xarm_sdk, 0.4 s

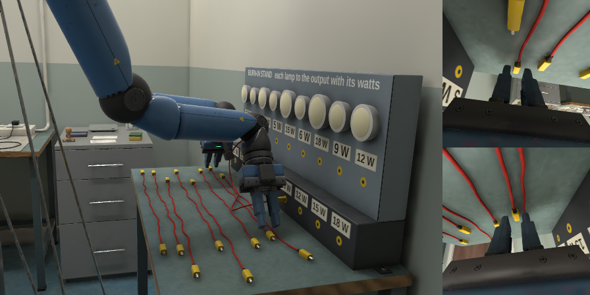R 512 -201 32, -1 -58 -81, 100 -2 0, 21. L 520 329 32, 0 59 -81, -100 0 1, 21. Base. Camera 186 -963 361, 27 94 -20, 96 -27 3
right.set_servo_cartesian([511.5, -201.4, 31.9, -179.9, 35.8, 89.1])
right.set_gripper_position(189)
left.set_servo_cartesian([519.5, 329.4, 31.7, 179.6, 36.1, -90.4])
left.set_gripper_position(188)
base.move(0.0, 0.0, 0.0)

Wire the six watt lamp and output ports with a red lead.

right.set_servo_cartesian([512.0, -207.1, 17.7, -180.0, 35.8, 89.1])
left.set_servo_cartesian([518.7, 335.4, 17.9, 179.8, 36.1, -90.3])
base.move(-0.2, 0.0, 0.0)
